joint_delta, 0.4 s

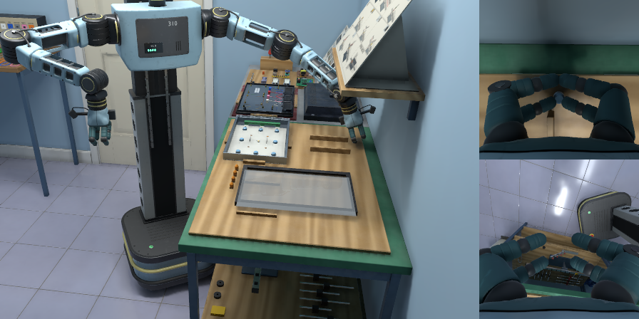R joints 84 76 -101 125 -102 77 65, 373 -289 111, -1 -1 -100, -97 26 0, 28, tips 19 -22 109, 19 22 109, -19 23 109, -19 -23 109. L joints 65 59 -93 39 -98 47 -42, 511 666 25, 20 35 -92, 86 -50 0, 0, tips 19 7 108, 19 -7 108, -19 -11 109, -19 11 109. Torso joints 734. Base. Camera 1775 -388 777, -81 35 -47, 38 92 2

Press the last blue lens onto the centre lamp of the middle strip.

R500501500501499500500501t500500500i500500500m500501501r500500500 L569653480818374579667501t500500499i500501500m500502499r500497499 B500500500
